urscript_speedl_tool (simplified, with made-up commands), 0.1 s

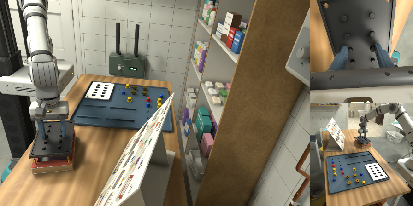R -301 521 627, 0 100 0, -97 0 -24, 55. Base. Camera 614, 5 50 86, 99 -10 0

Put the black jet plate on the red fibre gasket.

speedl(in_tool([-0.002, 0.000, 0.050, 0.00, 0.00, -0.09]), a=5)
rq_move(141)
set_base([0.000, 0.000, 0.00])
